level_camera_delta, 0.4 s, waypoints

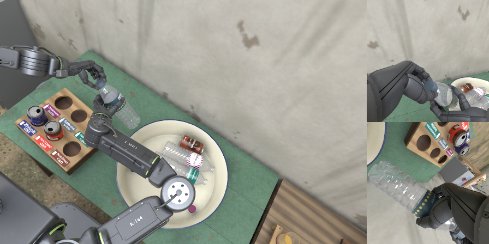R -97 796 523, 51 8 86, -69 63 35, 44, tips 14 11 104, 18 67 105, 3 67 105, -10 67 102, -23 66 92. L -149 723 533, 59 78 -20, -45 11 -89, 23, tips 14 -21 104, 18 -55 106, 4 -56 104, -10 -50 102, -23 -52 92. Base. Camera 1119, 16 86 49, 98 -18 0

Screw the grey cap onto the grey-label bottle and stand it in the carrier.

R499499500500500500485t498528494i500485497m500494499r500496499l501498500 L499501498554575480485t502473490i498518494m500508497l500499500 B500500500
